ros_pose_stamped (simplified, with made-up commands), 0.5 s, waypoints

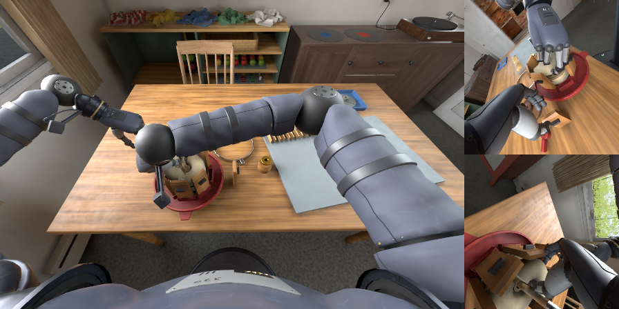R 398 200 144, 51 -19 -84, -3 97 -24, 37, tips 15 17 124, 23 70 126, 6 68 125, -10 43 56, -22 42 51. L 478 317 138, 0 0 -100, -5 100 0, 30, tips 15 -25 124, 24 -69 125, 6 -70 125, -10 -40 66, -21 -39 60. Base. Camera 124 2 569, 60 1 -80, 2 -100 0
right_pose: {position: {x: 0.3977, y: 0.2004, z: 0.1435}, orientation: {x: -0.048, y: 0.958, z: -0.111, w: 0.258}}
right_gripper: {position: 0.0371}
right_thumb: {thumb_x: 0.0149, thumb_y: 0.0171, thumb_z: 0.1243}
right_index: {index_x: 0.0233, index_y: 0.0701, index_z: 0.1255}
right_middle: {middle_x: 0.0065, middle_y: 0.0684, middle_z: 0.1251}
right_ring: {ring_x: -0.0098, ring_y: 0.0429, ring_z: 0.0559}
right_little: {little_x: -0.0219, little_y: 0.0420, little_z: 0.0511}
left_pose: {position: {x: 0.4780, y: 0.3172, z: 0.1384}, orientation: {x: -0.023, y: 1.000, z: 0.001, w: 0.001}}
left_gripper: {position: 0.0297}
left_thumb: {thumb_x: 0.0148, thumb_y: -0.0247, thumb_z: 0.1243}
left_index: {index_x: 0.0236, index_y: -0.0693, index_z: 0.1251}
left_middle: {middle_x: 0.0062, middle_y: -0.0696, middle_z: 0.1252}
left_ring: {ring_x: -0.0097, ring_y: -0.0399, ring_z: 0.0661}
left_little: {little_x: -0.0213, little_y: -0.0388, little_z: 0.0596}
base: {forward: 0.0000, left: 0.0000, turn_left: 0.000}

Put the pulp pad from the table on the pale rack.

right_pose: {position: {x: 0.3976, y: 0.1983, z: 0.1184}, orientation: {x: -0.042, y: 0.958, z: -0.117, w: 0.259}}
right_gripper: {position: 0.0225}
right_thumb: {thumb_x: 0.0145, thumb_y: 0.0313, thumb_z: 0.1216}
right_index: {index_x: 0.0224, index_y: 0.0643, index_z: 0.1241}
right_middle: {middle_x: 0.0064, middle_y: 0.0615, middle_z: 0.1230}
right_ring: {ring_x: -0.0099, ring_y: 0.0431, ring_z: 0.0557}
right_little: {little_x: -0.0216, little_y: 0.0421, little_z: 0.0512}
left_pose: {position: {x: 0.4771, y: 0.3171, z: 0.1397}, orientation: {x: -0.023, y: 1.000, z: 0.001, w: 0.001}}
left_gripper: {position: 0.0294}
left_thumb: {thumb_x: 0.0147, thumb_y: -0.0242, thumb_z: 0.1243}
left_index: {index_x: 0.0236, index_y: -0.0695, index_z: 0.1256}
left_middle: {middle_x: 0.0062, middle_y: -0.0697, middle_z: 0.1257}
left_ring: {ring_x: -0.0097, ring_y: -0.0399, ring_z: 0.0658}
left_little: {little_x: -0.0212, little_y: -0.0388, little_z: 0.0598}
